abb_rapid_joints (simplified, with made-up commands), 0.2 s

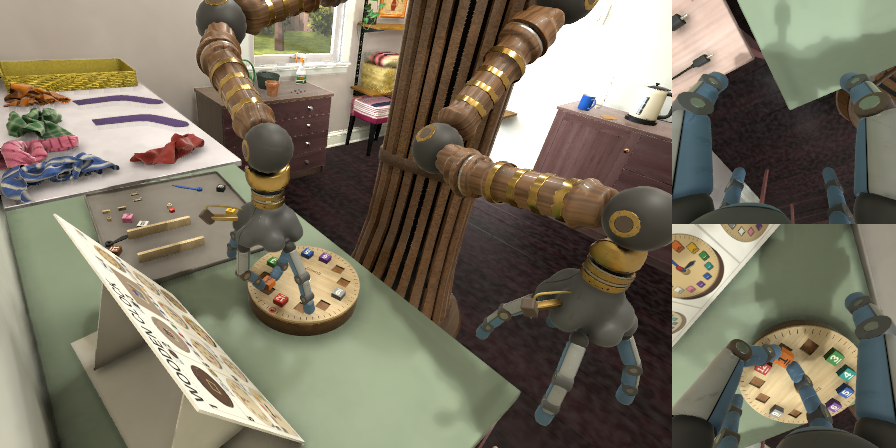R joints 27 74 -106 82 75 -73 -111, 716 -85 75, 0 0 -100, -99 17 0, 18, tips 0 -19 178, 116 0 177, -1 19 179, -115 0 177. L joints -30 45 78 98 -45 -104 33, 629 439 106, 0 0 -100, 0 -100 0, 195, tips 0 110 179, 110 0 179, 0 -110 179, -110 0 179. Torso joints 431. Base. Camera 1187 285 603, -76 -37 -54, -50 86 10
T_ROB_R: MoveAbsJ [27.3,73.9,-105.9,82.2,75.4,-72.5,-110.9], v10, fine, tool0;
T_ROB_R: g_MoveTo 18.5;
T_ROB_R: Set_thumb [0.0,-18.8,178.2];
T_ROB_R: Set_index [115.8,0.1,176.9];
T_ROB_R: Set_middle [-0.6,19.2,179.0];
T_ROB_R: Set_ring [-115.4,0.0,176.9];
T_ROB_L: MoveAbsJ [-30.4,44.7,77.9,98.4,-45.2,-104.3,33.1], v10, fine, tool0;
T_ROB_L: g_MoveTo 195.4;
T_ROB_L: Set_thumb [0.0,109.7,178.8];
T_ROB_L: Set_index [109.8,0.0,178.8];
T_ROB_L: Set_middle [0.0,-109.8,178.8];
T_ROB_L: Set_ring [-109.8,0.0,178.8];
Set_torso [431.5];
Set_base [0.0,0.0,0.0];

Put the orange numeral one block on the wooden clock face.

T_ROB_R: MoveAbsJ [27.0,73.3,-106.1,81.3,75.1,-72.1,-111.7], v50, fine, tool0;
T_ROB_R: g_MoveTo 3.8;
T_ROB_R: Set_thumb [0.0,-10.4,173.6];
T_ROB_R: Set_index [116.4,0.0,176.1];
T_ROB_R: Set_middle [0.5,8.9,173.8];
T_ROB_R: Set_ring [-115.0,0.0,177.1];
Set_base [0.0,0.1,0.0];
